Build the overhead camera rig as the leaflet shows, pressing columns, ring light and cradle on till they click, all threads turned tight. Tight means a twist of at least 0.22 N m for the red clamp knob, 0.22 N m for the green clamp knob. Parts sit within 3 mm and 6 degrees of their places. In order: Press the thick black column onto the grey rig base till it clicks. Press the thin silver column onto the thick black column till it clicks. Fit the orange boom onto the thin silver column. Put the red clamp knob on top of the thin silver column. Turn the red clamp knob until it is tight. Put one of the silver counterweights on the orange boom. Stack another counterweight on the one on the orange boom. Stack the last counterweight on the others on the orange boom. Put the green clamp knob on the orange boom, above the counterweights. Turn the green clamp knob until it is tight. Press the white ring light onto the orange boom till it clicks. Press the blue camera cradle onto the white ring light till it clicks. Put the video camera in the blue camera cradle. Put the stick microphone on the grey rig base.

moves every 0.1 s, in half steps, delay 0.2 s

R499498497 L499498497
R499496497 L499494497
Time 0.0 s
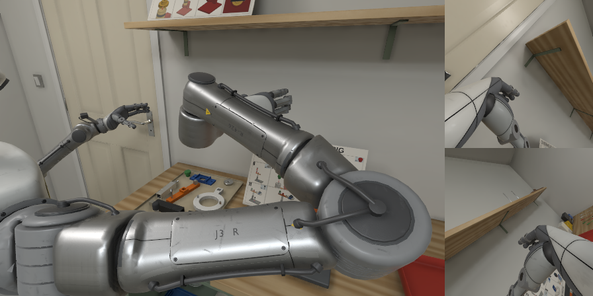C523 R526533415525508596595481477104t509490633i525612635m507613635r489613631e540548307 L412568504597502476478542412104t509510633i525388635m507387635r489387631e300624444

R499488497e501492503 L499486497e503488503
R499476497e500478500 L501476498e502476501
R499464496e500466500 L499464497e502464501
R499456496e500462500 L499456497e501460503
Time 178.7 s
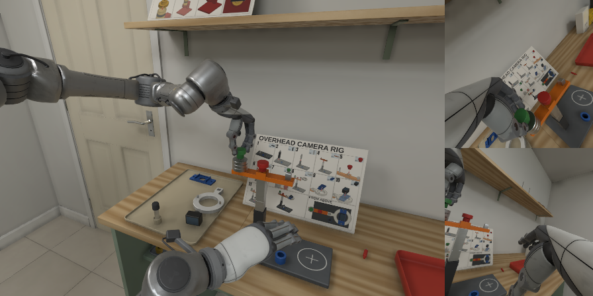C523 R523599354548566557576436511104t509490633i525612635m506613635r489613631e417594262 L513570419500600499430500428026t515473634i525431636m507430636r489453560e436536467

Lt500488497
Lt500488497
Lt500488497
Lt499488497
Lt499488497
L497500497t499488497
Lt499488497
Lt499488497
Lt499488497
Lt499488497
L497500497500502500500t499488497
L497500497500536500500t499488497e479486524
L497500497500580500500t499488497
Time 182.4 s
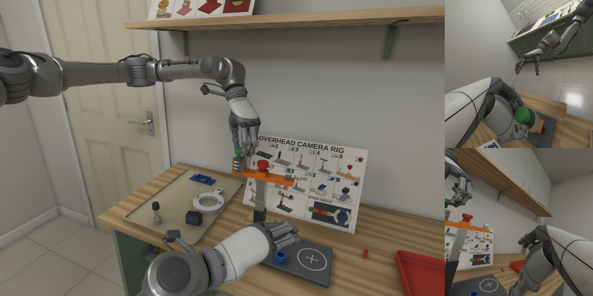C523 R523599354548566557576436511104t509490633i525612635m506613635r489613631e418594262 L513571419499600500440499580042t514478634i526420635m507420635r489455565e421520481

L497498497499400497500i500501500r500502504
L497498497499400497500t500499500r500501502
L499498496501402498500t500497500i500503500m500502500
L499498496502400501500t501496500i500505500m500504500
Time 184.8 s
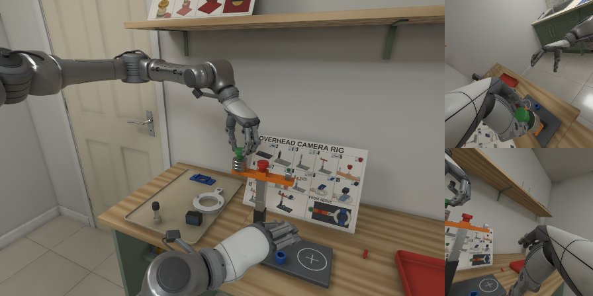C523 R523599354548566557576436511104t509490633i525612635m506613635r489613631e417594262 L513571419500600501449499586027t515472634i526429636m507429635r489455561e423520480

L499496497498612499500t500492498
L499496497500614500500t500492498
L499496496502600501500t500495499i499505499m500503499
L498496495501560503500t500499500i500501500m500501500r500501500
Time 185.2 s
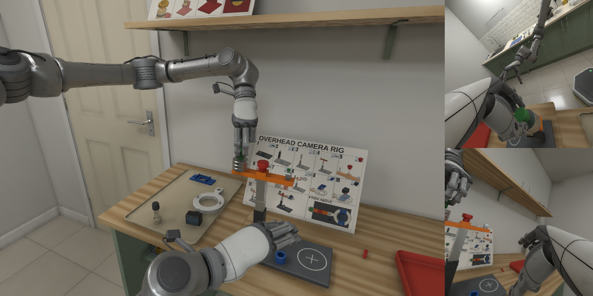C523 R523599354548566557576436511104t509490633i525612635m506613635r489613631e417594262 L513571419502600499528501596027t515471634i526429636m507428635r488453560e440524466

L497498497501512503500t500501500i500500499m500499500
L496498499502458501500t500501500i500499500e481498525
L496498501502420501500t500501500m500499500
L496496501500404500500t500501500i500499500m500498500
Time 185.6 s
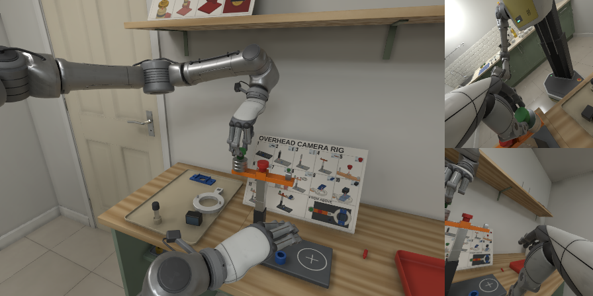C523 R523599354548566557576436511104t509490633i525612635m506613635r489613631e417594262 L513571419500600499547501589029t515472634i527428636m507428635r488454560e443524463

L496496499498400499500t499504500i500497500m500496500e430484567
L497496497498400499500t499505500i499493499m500495500r501501504
L497498497498400499500t499503500r501502507
L497498497498400499500i499497500r501503507
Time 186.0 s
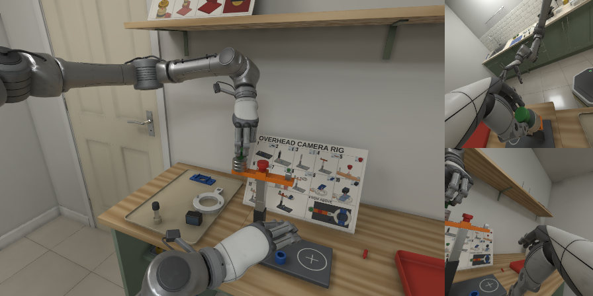C523 R523599354548566557576436511104t509490633i525612635m506613635r489613631e417594262 L513571419500600500478500598034t514475634i527425636m507425635r489454560e428521477

L495496496498402499500m500499500r500501506
L495498496498402499500i500501500r500500504
L498498495499402497500r500500503
L498498495501400498500
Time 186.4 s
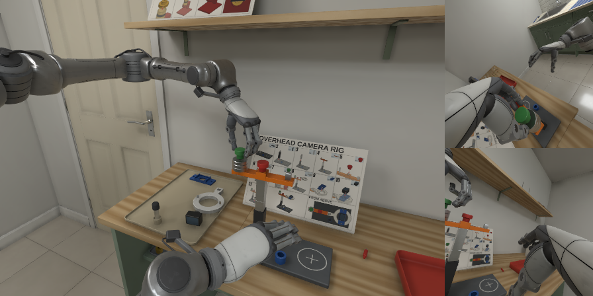C523 R523599354548566557576436511104t509490633i525612635m506613635r489613631e418594262 L513571419499600500419499558040t514477634i525420636m507421635r490457569e419518483

L499498496501400498500t500498500i500503500m500502500
L499498496503400499500t501496500i500505500m500505500
L499498497502398501500
L499496497502398501500t501497500i500505500m500505500
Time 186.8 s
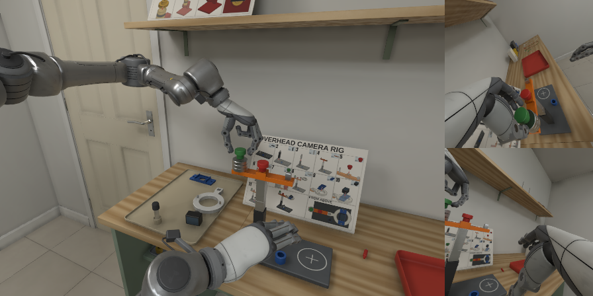C523 R523599354548566557576436511104t509490633i525612635m506613635r489613631e418594262 L513571419500600499402499480036t514475634i526423635m507423635r490457571e425525479

L497498497502412501500t500497500i500505500m500505500
L497496497504450499500t500501500i500505500m500505500
L497496497504482499500i500505500m500501500
L496498499502496501500t500497500i500501500m500502499
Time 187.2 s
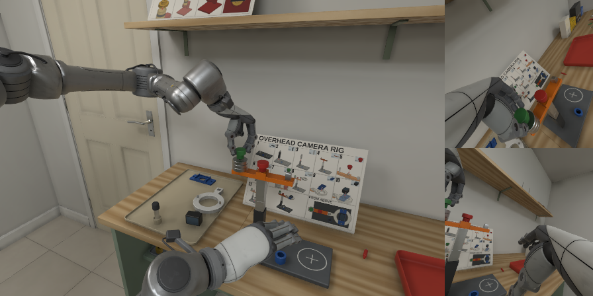C523 R523599354548566557576436511104t509490633i525612635m506613635r489613631e418594262 L513571419500600498428499431029t515473634i526429635m507428636r490457571e436530469

Lt501492499i499502499m500503498r500499498
L497498497500514500500t501491499i499502499r500500497
L499498497500556500500t501491499i499505499m500505499r500500497e467478535
L498498499500594500500t500492499r500500497
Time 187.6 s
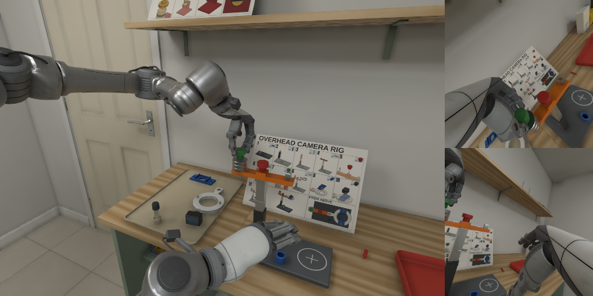C523 R523599354548566557576436511104t509490633i525612635m506613635r489613631e418594262 L513571419500600499428500431028t515473634i525429635m507429635r490456569e436530469

L496498501501608498500t500491498m500505499r500500497
L496498499499612497500t500490497i499505498m500505498r500500497
L496498499498614499500t500489497i499506498m500506498r500500497
L498498499498612499500t500489497r500499497
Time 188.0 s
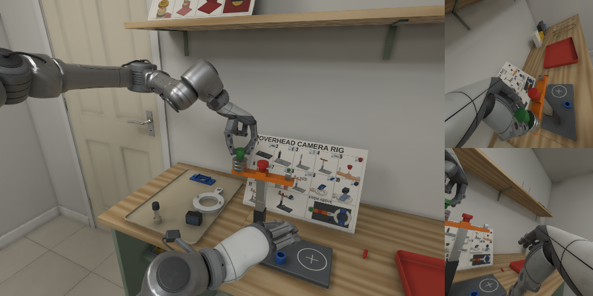C523 R523599354548566557576436511104t509490633i525612635m506613635r489613631e418594262 L513571419499600500400499499027t515472634i526430636m507429635r490456565e423523480

L498498499498604499500t500489498r500499497
L499496502498598499500t500489498
L499496502498600499500t500489498r499499498
L500498500498602499500t500489498
